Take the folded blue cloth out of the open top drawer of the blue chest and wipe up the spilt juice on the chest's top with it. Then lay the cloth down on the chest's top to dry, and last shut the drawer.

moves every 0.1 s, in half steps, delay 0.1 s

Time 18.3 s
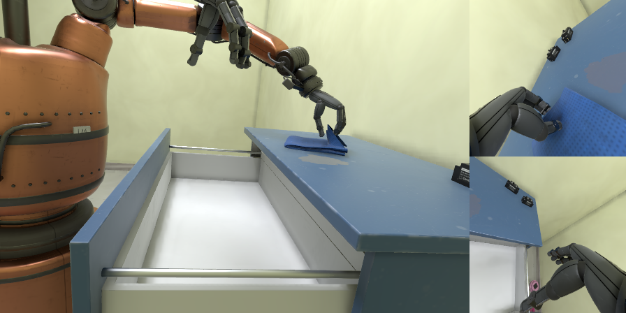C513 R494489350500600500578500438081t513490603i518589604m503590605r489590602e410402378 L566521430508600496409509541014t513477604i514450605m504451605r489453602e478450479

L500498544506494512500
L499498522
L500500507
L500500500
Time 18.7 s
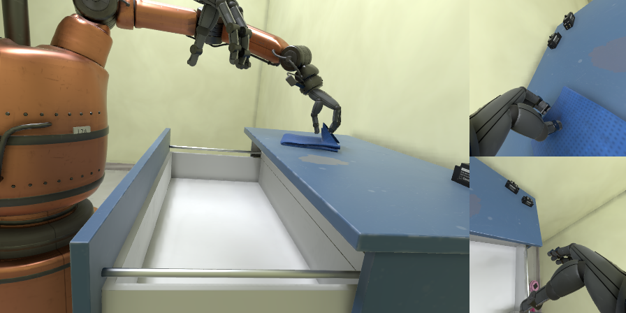C513 R494489350500600500578500438081t513490603i518589604m503590605r489590602e410402378 L565521438500600500407500538014t513477604i514450605m504451605r489453602e478452482

hold
R496502502t500505501i500495501m500495500r500495500 Lt499473490i503516493m500510495r501505498
R483510507500494497500 L501502498t499490498i501505499m500503499r500502499
R468518514498486496500i500494501m500495500r500495500 L503504500t500501500i499499500m500499500r500499500
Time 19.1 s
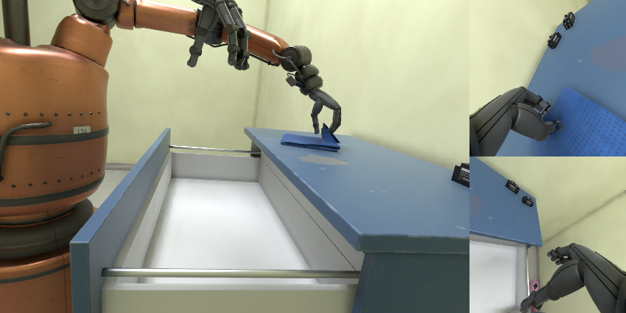C513 R493490351501600500579499439080t513493604i518585605m503586605r490586602e409401379 L566521437500600500407500538015t513478605i516450605m504451605r489453602e478453482

R448532522497478493500t500506500i500495500m500495500r500495500 L504504498t500502500i497497500m500497500r500497500
R432544530499472492500i500495500m500495500r500495500 L504504498t500504499i498495500m500495500r500496500
R423550536499470492500t500505500i500496500m500495500r500495500 L506502499t500513499i500482500m500485500r500482500
R420550536499468492500t500505500i500496500m500495500r500495500 L508496499t500524499i501476500m500474500r500475500
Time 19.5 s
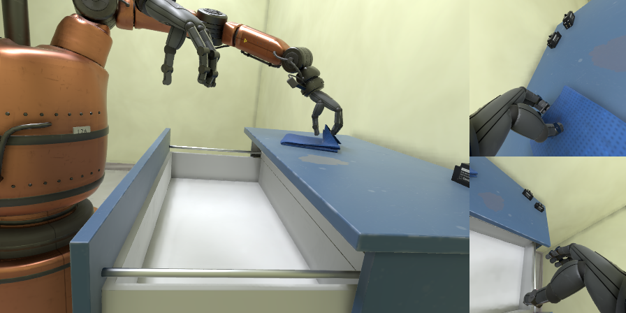C513 R479499357507600499590494456068t513499604i518579605m503580605r490580602e409400396 L567522437500600500407500538028t513484604i514443605m504444605r489446603e478454481

R420548533498466489500t500506500i500496500m500495500r500495500 L508488496t500525500i501471500m500469500r500465500
R421548532498468489500t500506500i500496500m500495500r500495500 L506478495t500519499i502480500r501478500
R420548533498468489500t500505500i500496500m500495500r500495500 L504468498i503489498m500486499r501485499
R421550535498466489500t500505500i500496500m500495500r500495500e525550527 L500460500i502495498
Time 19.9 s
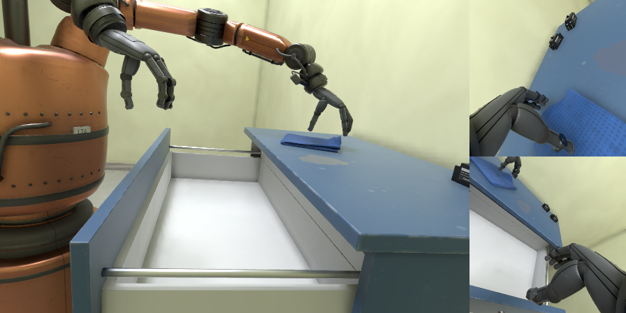C513 R464509363514599499596486477057t513505604i518574605m503575605r490575602e411406408 L568519436500600500407500538081t513509604i515415605m503415606r489414603e478454479

R421552535497466490500t500505500i500496500m500495500r500495500e529560518 L499454502
R424554534498468489500t500505500i500496500m500495500r500495500e534568504 L493450503i501498500
R431564532499472487500t500505500i500496500m500495500r500495500e541586490 L474442509
R444578526500476486500t500504500i500495500m500495500r500495500e546606481 L454436519e474448557
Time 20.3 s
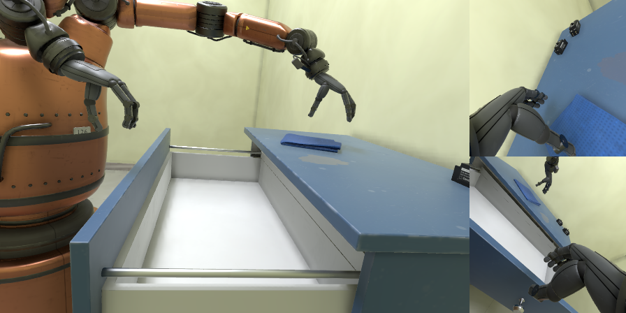C513 R448521371522598501598478501046t513511604i518569605m503569605r490569602e417419412 L567509437500600500407500538081t513510603i517410604m503410605r490410603e478448481

R466590517500484483500t500504500i500495500m500495500r500495500e541620470 L432444530
R489594509501492481500t500504500i500495500m500495500r500495500e530620468 L414458534
R507582505503498485500t500504500i500495500m500495500r500495500e517598470 L408464535
R515566503503500490500t500504500i500495500m500495500r500495500e510568480 L415468533
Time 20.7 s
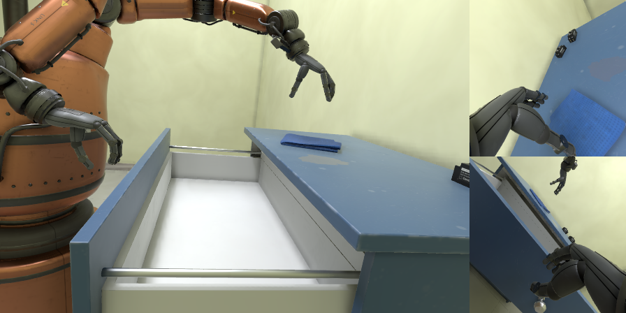C513 R443542374535594504593465511034t513516604i517563606m504562605r490562602e426448405 L549497444501600500407501538081t513511603i518411604m503410605r490410603e466430499

R524542505502500494500t500504500i500494500m500495500r500495500e501540491 L434474527
R528524503t500504500i500494500m500495500r500495500e501516496 L458482517
R519512501500500500500t500504500i500494500m500495500r500495500 L480494508
Rt500504500i500494500m500495500r500495500 L494498501
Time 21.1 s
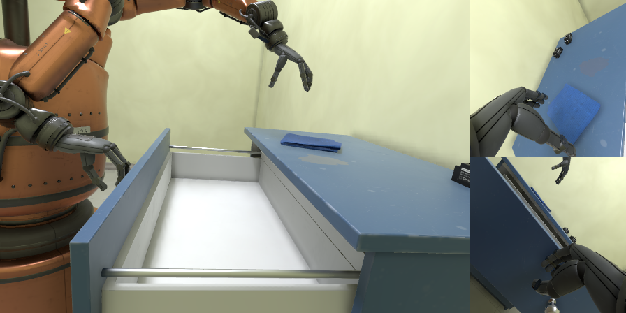C513 R447549375537593505592463511023t513521604i517556606m504556605r490555602e427454404 L539493448500600500407500538081t513511603i518411604m503410605r490410603e459423505

Rt500504500i500494500m500495500r500495500
Rt500504500i500494500m500495500r500495500 L500498500502500501500
Rt500504500i500494500m500495500r500495500
Rt500505500i500494500m500495500r500495500 L500500500
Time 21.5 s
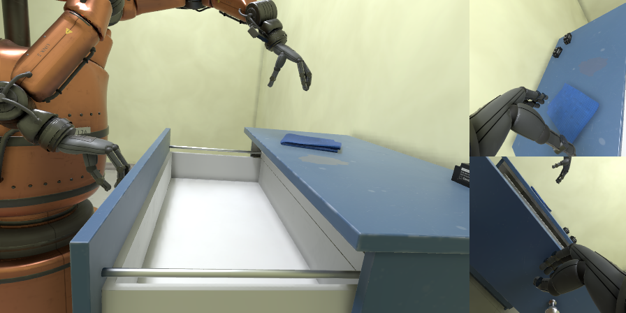C513 R447549375537593504592463511012t513525605i517548606m504550605r490549602e427454404 L539493448500600500407500538081t513511603i518411604m503410605r490410603e459422505

Rt500505500i500493500m500495500r500495500
Rt500505500m500495500r500495500
R502500501t500505500m500495500r500496500
R516504502t500505500
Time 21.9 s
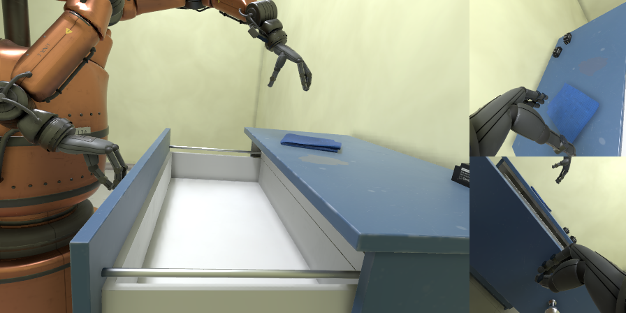C513 R448549375537593504592463511000t513531605i518542605m504544606r490544602e427454404 L539493448500600500407500538081t513511603i518411604m503410605r490410603e459422505

R529508504t500505500
R538508505t500504499i500498499m500498499
R544506504500500497500t501515494i499491497m500496498
R566504508500500493500t502518492i499489496m500499499
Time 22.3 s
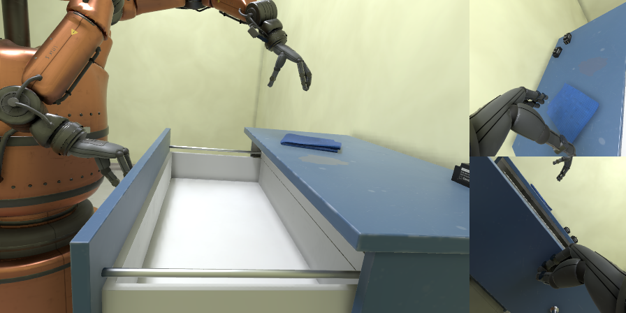C513 R454550375538592504592461510000t513534605i518542605m504535603r490542602e426453404 L538492448500600500407500538081t513511603i518411604m503410605r490410603e459422505

R586504510501500491500t500510496i499494498m500504501e500504503 Le502500501
R599504512503498490500t499502499i500497499m499507503e499506502 Le503500500
R601504513503498490500i500498499m499508503e500510497 L503502500e499500502
R599502512501498491500 Le499502502
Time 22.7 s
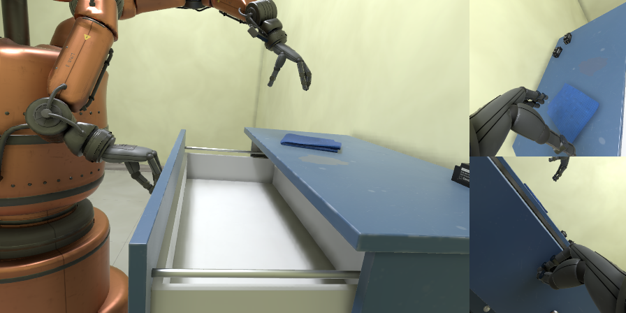C513 R472551378547588506588453510000t513534604i518542605m504533602r490542602e427455404 L538493449500600500407500538081t513511603i518411604m503410605r490410603e459422505

R598502511501500491500
R601500511501500488500
R601500511501500488500i500500499
R601500511501498491500t499503499
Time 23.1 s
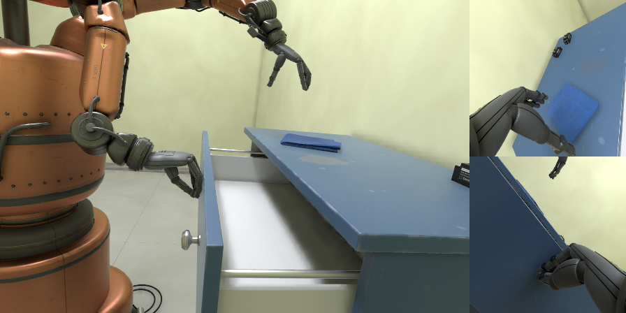C513 R492551380554584506583445509000t513533604i518541605m504533602r490541602e427460401 L538493449500600500407500538081t513511603i518411604m503410605r490410603e459423505

R599498512503498490500
R598498511501500488500
R595498511501500488500e495546462
R585498509501500491500t499503498i500501500e493548458
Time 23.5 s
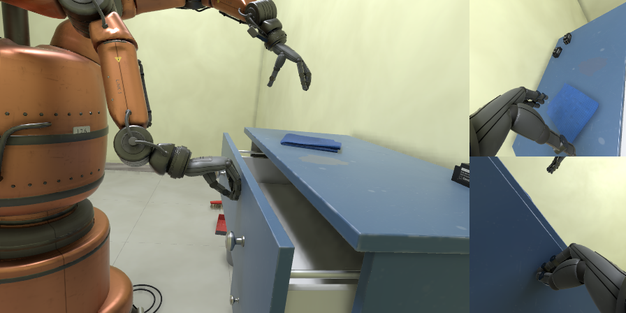C513 R511551382561579507578438509000t513533604i518541605m504534602r490540601e426469395 L538493448500600500407500538081t513511603i518411604m503410605r490410603e459423505

R571496507502498494500
R554496504501498496500m499507503
R542496503
R536496501
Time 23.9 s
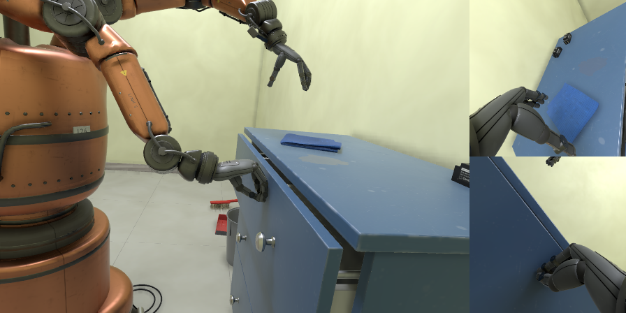C513 R522552384564576507576435509000t513532604i518540605m504534602r490539601e424478389 L538493449500600500407500538081t513511603i518411604m503410605r490410603e459423505

R531500508500500503500
R520514524504496505500e485536470
R517514527t499503499i501502500e483538456
R526488494498500499500e483532456
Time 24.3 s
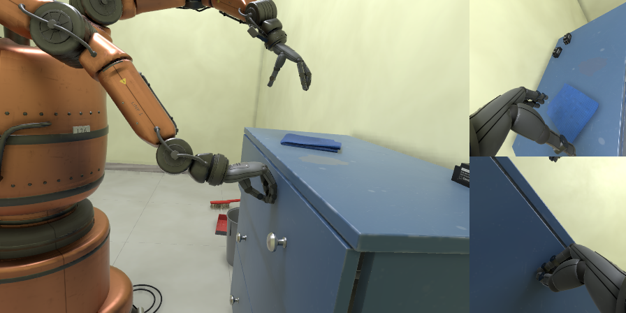C513 R526554387563577509577436508000t513533603i518541605m504535602r490540601e421485383 L538493448500600500407500538081t513511603i518411604m503410605r490410603e459423505

R524478480495502497500e488518472
R513482485i500502500e497504488
Re500500497
hold
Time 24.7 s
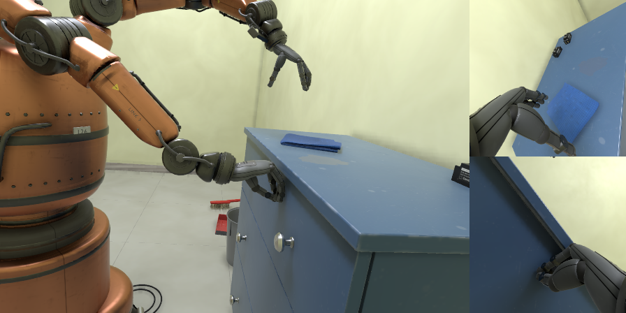C513 R529551384564576507576435509000t513533603i518541605m504536602r490541602e419487380 L538493449500600500407500538081t513511603i518411604m503410605r490410603e459423505

R500496500 L500500500
R487496498
R470498498
R449496496500498503500
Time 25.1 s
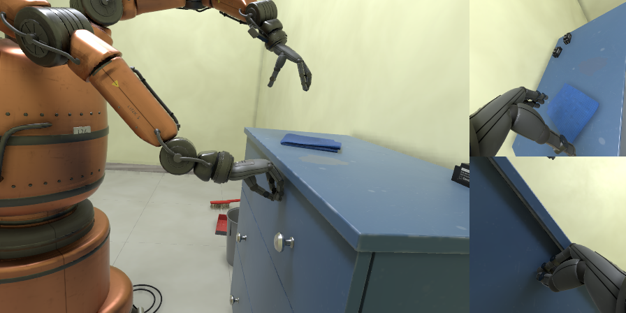C513 R527551384564576507576435509000t512533603i518541605m503540604r490542602e421484378 L539493449500600500407500538081t513511603i518411604m503410605r490410603e459423505

R433492491500498507500
R421484490499500512500t499495501i501509502m500507502r499507502
R414480490500500514500t499476503i503528503m499527504r498526504
R415478491498500516500t500459500i502544500m500541502r499537502
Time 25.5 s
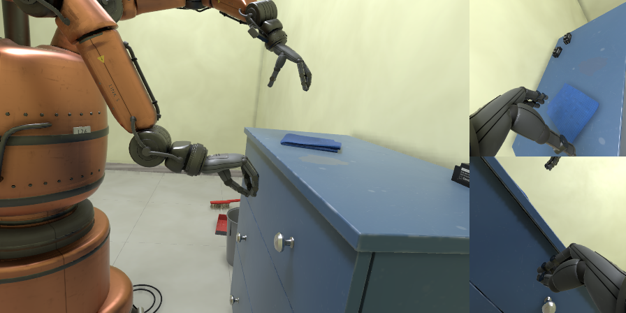C513 R509548382558581507580441509010t511526605i519548607m503550607r489551605e424460367 L538493449500600500407500538081t513511603i518411604m503410605r490410603e459423505

R423480491498500516500t501462498i501542497m501539498r500536499
R440484494498498513500t501475496i498527495r502522497
R459490495499498509500i498513496m501511497r501512497
R477496498499500504500t500497499m500504499r501506498
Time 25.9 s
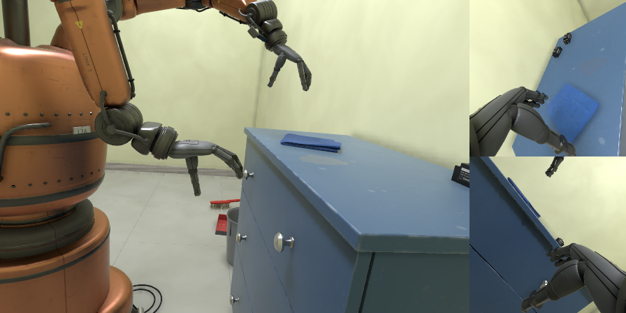C513 R496545380551586506585449510081t512489603i519589604m504588606r489587604e424448364 L538493449500600500407500538081t513511603i518411604m503410605r490410603e459423505

R491498499e501490506
hold
Rt501500500i500499500
hold
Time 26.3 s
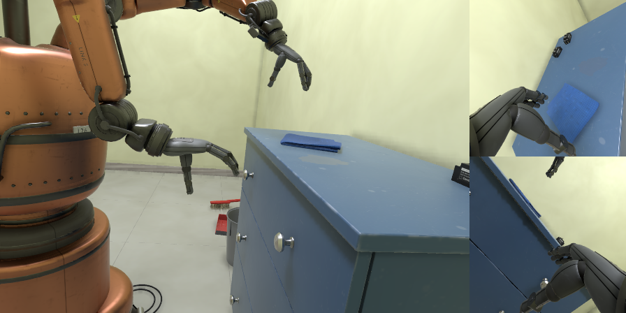C513 R494545380550586506586450510081t512489603i518590604m503590605r490590603e424447364 L538493449500600500407500538081t513511603i518411604m503410605r490410603e459422505

Rt501501501
hold
hold
hold
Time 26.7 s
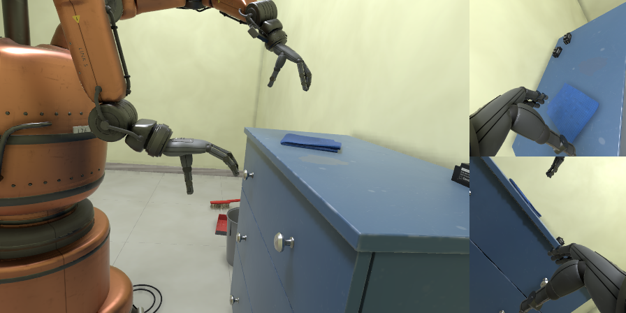C513 R494545380550586506586450510081t513490603i518589604m503590605r490590603e424447364 L538493449500600500407500538081t513511603i518411604m503410605r490410603e459422505

hold
hold
hold
hold
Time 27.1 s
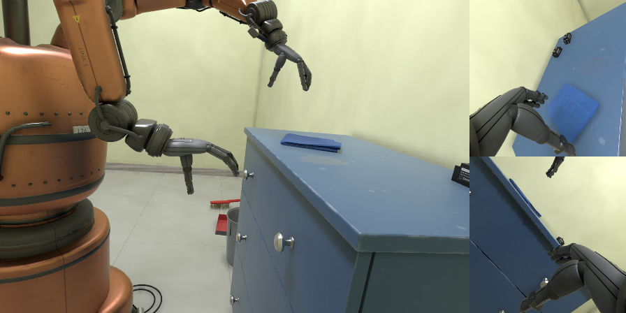C513 R494545380550586506586450510081t513490603i518589604m503590605r490590603e424447364 L538493449500600500407500538081t513511603i518411604m503410605r490410603e459422505

hold
hold
hold
hold
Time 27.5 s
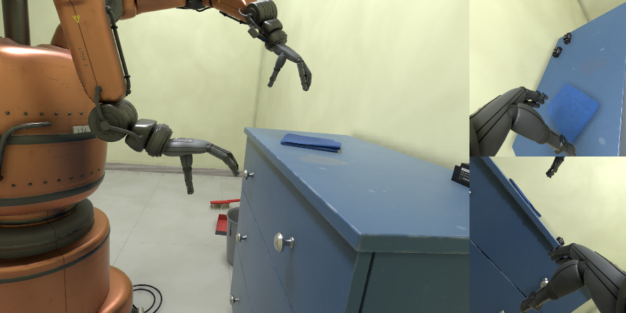C513 R494545380550586506586450510081t513490603i518589604m503590605r490590603e424447364 L538493449500600500407500538081t513511603i518411604m503410605r490410603e459422505

hold
hold
hold
hold
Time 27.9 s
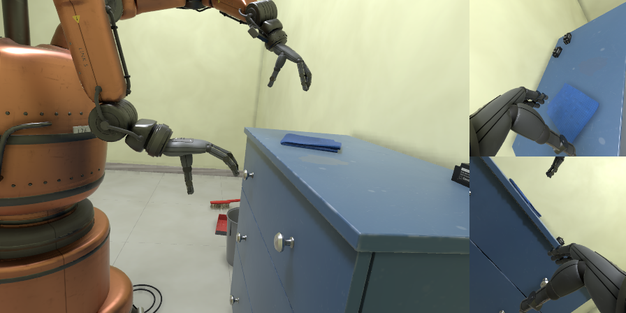C513 R494545380550586506586450510081t513490603i518589604m503590605r490590603e424447364 L538493449500600500407500538081t513511603i518411604m503410605r490410603e459422505

done
